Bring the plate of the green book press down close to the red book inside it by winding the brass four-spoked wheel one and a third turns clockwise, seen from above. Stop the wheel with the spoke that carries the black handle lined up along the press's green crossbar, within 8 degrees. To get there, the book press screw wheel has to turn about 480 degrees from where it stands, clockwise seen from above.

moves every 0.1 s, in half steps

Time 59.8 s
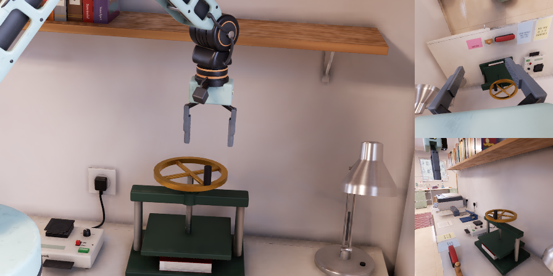C521 R509634589500600500400500510080e451520529

R498498496
R500502496
R500510496e514532527
R500524496e514546527
R500540496e512562527
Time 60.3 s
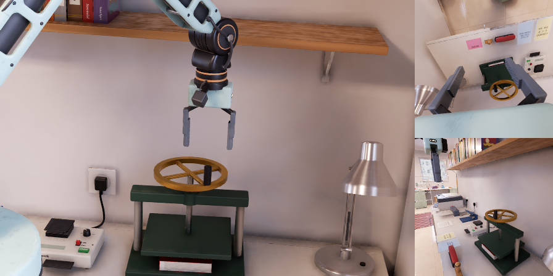C521 R509636589500600500400500509080e451521529

R500552496e514572529
R500564496e517578531
R500562496e516578529
R500560496e514576529
R500554496e514574527
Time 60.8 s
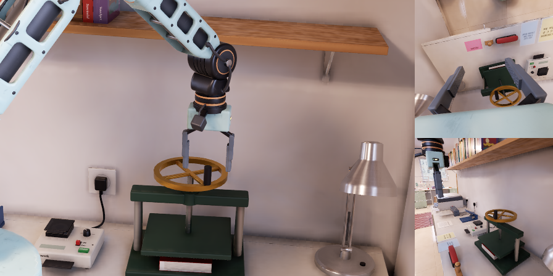C521 R509649589500600500400500509080e451533530

R500550496e512572527
R500550498e512572527
R500552498e512572527
R500552498e512572527
R500552496e512572527
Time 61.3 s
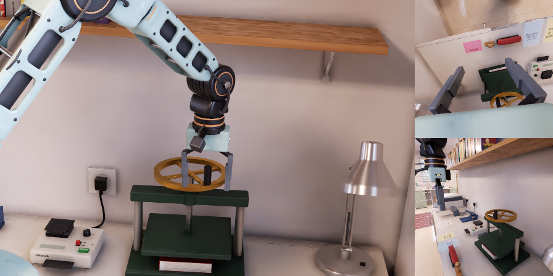C521 R509660589500600500400500509080e451544530

R500552496e512572525
R500552496e512572525
R500550496e512572525
R500550496e512572525
R500548496e510570525
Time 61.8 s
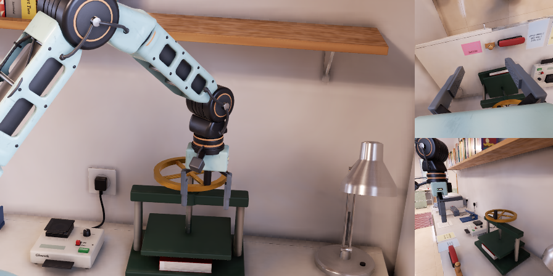C521 R509671589500600500400500509080e451556530

R500542498e508568523
R500528498e508556521
R500514498
hold
hold
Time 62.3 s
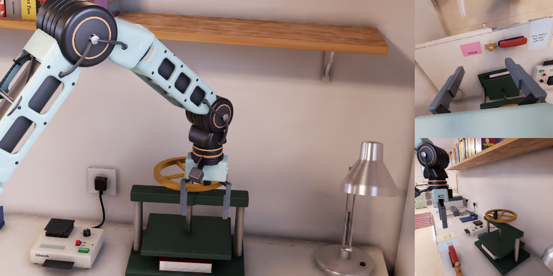C521 R509676589500600500400500509080e451563530

hold
R500500496
hold
hold
R499498508504502498500
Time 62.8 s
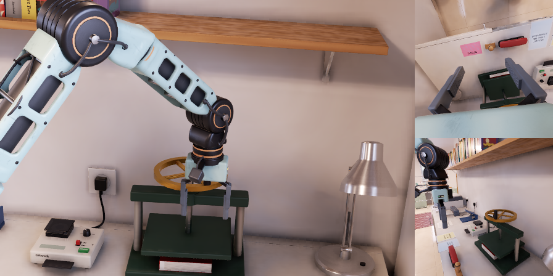C521 R509676589500600500400500509080e451563530

R496498526512506497500
R492496555521512492500
R491494581531516489500
R488492599539520487500
R487492607543522486500
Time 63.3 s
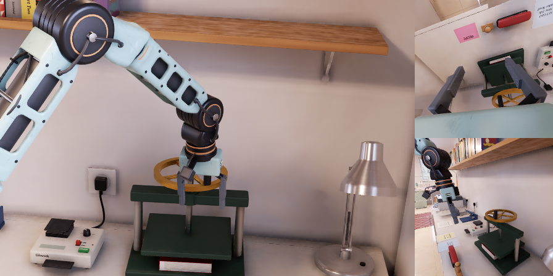C521 R507676604507598517402504520080e449562530

R489490607543522486500
R489490607543522486500
R489488609543522486500
R489488607543522486500
R491488605543522486500
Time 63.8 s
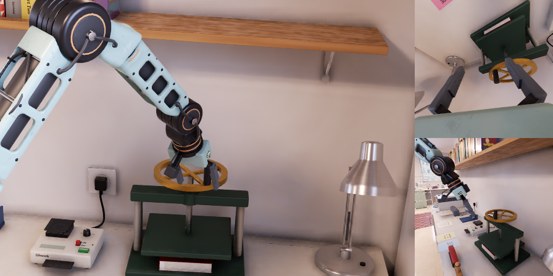C521 R505674627521587544407504537080e447562534

R491486605543522486500
R492486593539520489500
R494488575533518491500
R496492546524512494500
R500494522
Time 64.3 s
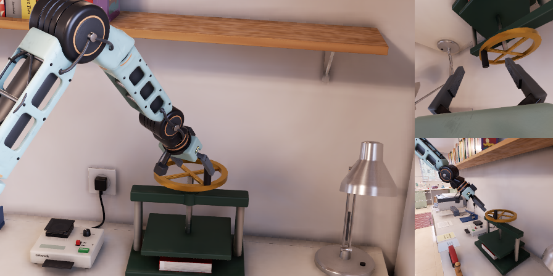C521 R503672644534573560413500549080e445564541

hold
R500498498
hold
hold
hold
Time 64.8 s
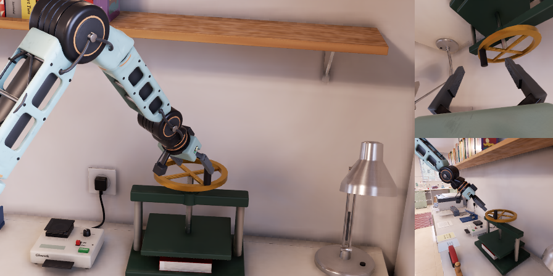C521 R503671645534572560413500549080e445565541

hold
R501498492
R503498492
R503498492
hold
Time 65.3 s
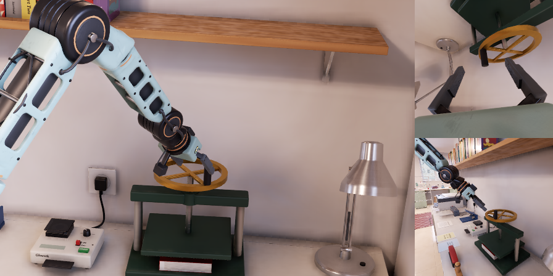C521 R503671644534572560413500549080e446565541

hold
R508510505
R515520517
R523534530
R525538536
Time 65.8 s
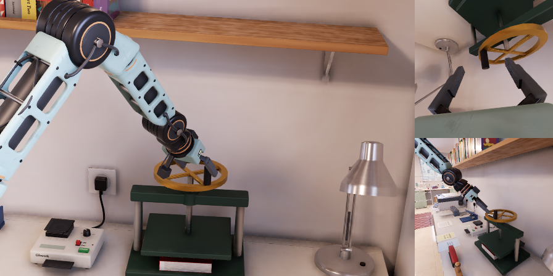C521 R505675648534572560413500549080e447567544

R527536538
R527532538
R527528540
R525526540500500500465
R525524540
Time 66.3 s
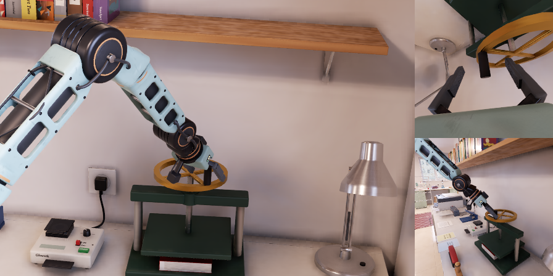C521 R511682657534572560413500549080e452576552

R523522536500500500460
R518520527502500500460
R509516513502500500460
R494508498502500500463
R475504486
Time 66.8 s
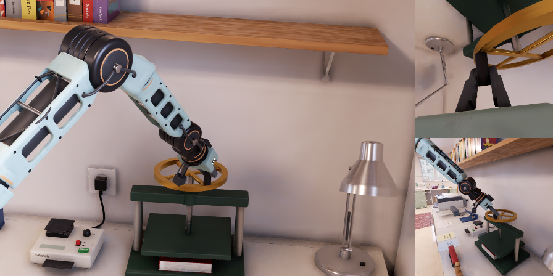C521 R513685662534572560413500549019e454582557

R448504480500500500500
R422504478
R395504493
R377506514
R373506544
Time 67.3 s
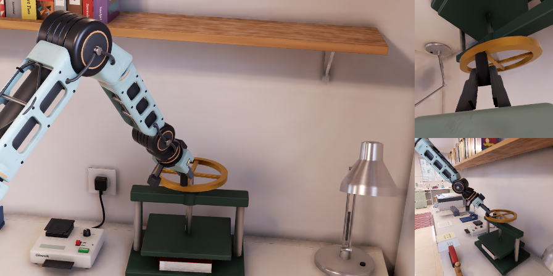C521 R497686660535572560414500550019e444575558

R385506570
R402506598
R427506618
R462506626
R489506635
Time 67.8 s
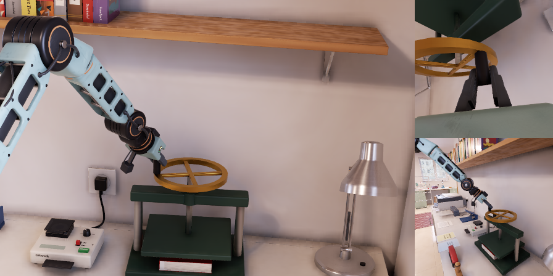C521 R480686681535572560413500550019e424580573

R523508629
R552506616
R582506598
R605506578
R622504544
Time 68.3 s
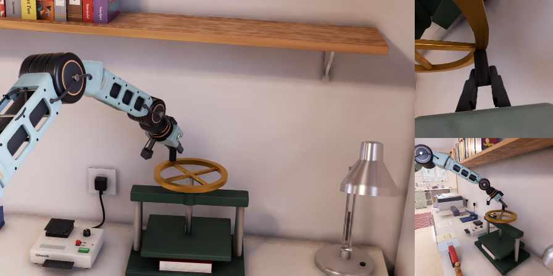C521 R492686704534572560413500550019e427601586

R633504511
R640506474
R640506442
R621504410500500500500
R603504387
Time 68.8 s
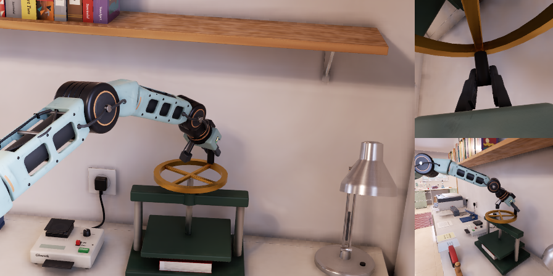C521 R518687700534572560413500550019e445615585

R574506374
R545504366
R515504360
R482504359
R449504372
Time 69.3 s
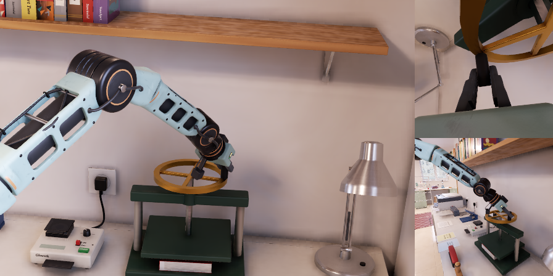C521 R524687674535571561413500550019e455596568

R422504386
R394506408
R375506438
R362506475
R352506508
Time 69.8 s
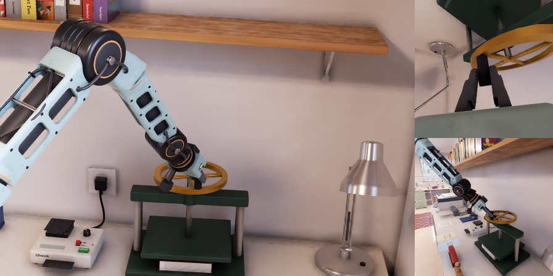C521 R503687658536571560414500551019e450578556

R357506548
R378506574
R405508590
R434508596
R461508585
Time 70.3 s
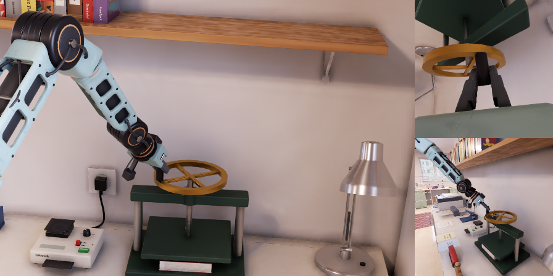C521 R481688673535572560414500550019e430577569

R480506574
R493506559
R501506540
R504506526
R501506514
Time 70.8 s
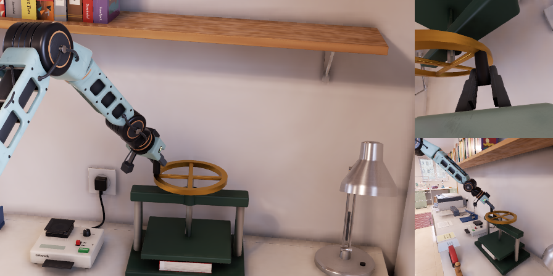C521 R480688683534572560413500550019e423583576

hold
R500506498
hold
hold
R500504494500500500513
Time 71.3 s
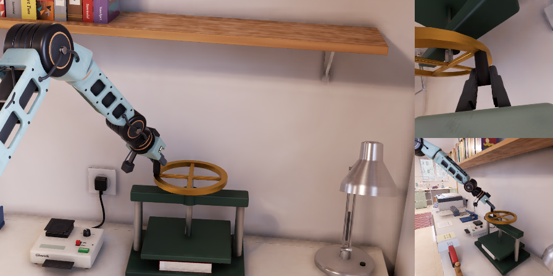C521 R480688684534572561413500549018e423584577

R500494496
R500456496
R500414494500500500540e453498512
R495384488500500500540e442484503
R490386477500500500535e446478496
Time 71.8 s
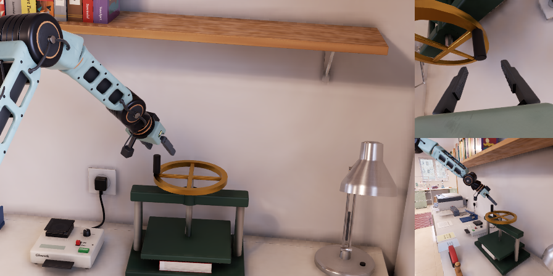C521 R479675683534572561413500549067e418579574

R476406452
R462424425
R444446402
R443466392
R450484400
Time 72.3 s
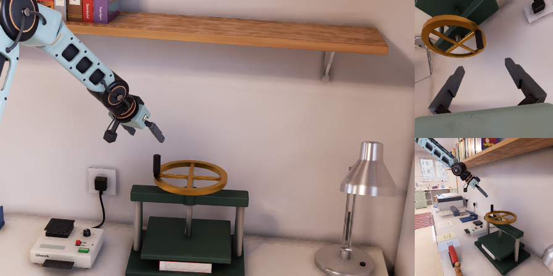C521 R469662668534572561413500549079e410564560

R465494419
R482500451
hold
hold
hold
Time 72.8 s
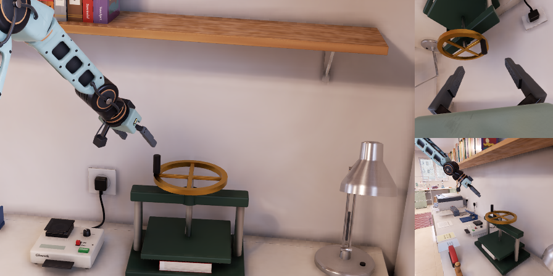C521 R466661659534572560413500549079e409558552

hold
R500500498
R502500498
R502500496
R498500498
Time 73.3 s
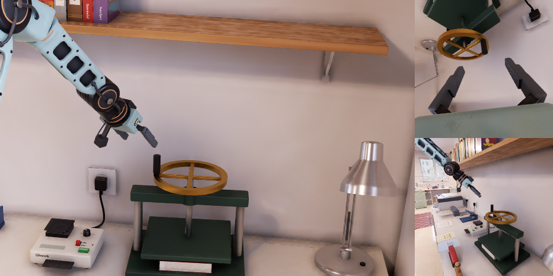C521 R467662660535572560413500549079e409559553

R498498494
R498498496
R498500498
hold
R500498496
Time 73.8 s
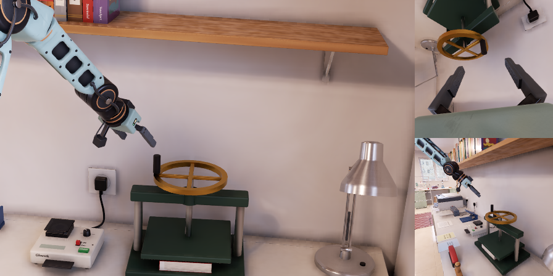C521 R466661659534572561413500549079e409558552

R502500500
R502500498
hold
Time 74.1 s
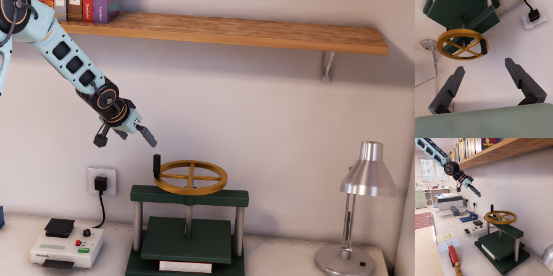C521 R466662660534572560413500549079e409559552

hold
R500498494
R501498492
R503498490
R506500496
hold
hold
hold
R502500498
hold
R500498498
R502498496
R502498494500500500500
hold
hold
hold
hold
hold
hold
hold
hold
hold
R496498498
hold
hold
hold
R505498492
R505500494
R507500493
hold
hold
R500500500
hold
hold
hold
R502500494
R499498492
R498498494
R496500498
R496500500
hold
R502498498
hold
hold
hold
R500498496
R502500494
R503500492
R505498492
R506500496
hold
hold
R502500498
hold
hold
R502498496
R498498496
R496500498
hold
R498498496
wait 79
done
